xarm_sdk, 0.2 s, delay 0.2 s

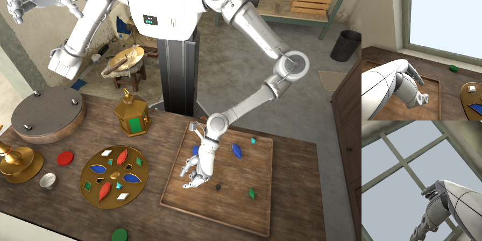R 593 -75 590, 73 67 -13, 67 -69 28, 104, tips 9 -10 133, 25 112 135, 7 113 135, -11 113 131. L 675 258 63, 33 -59 -74, -87 -50 1, 14, tips 15 -30 134, 17 -72 136, 7 -47 80, -11 -43 71. Base. Camera 995 356 806, -60 -19 -77, -28 96 -2
right.set_servo_cartesian([593.5, -75.3, 590.2, 115.6, -72.1, 107.8])
right.set_gripper_position(850)
right.move_thumb(8.8, -9.9, 133.1)
right.move_index(24.9, 112.2, 134.9)
right.move_middle(6.5, 112.7, 135.3)
right.move_ring(-11.4, 113.1, 131.3)
left.set_servo_cartesian([674.7, 258.5, 62.6, 179.0, -42.1, -59.4])
left.set_gripper_position(112)
left.move_thumb(15.1, -29.6, 134.0)
left.move_index(16.7, -72.0, 135.6)
left.move_middle(6.9, -47.0, 79.9)
left.move_ring(-10.7, -43.3, 71.3)
base.move(0.0, 0.0, 0.0)

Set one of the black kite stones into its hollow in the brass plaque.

right.set_servo_cartesian([593.7, -75.6, 590.3, 115.5, -72.1, 107.8])
left.set_servo_cartesian([645.4, 353.1, 49.5, 179.3, -33.6, -46.6])
left.set_gripper_position(113)
left.move_thumb(15.6, -29.4, 134.0)
left.move_index(16.5, -71.3, 135.5)
left.move_middle(6.7, -46.7, 79.9)
left.move_ring(-10.7, -43.1, 71.1)
base.move(0.0, -0.1, 0.0)
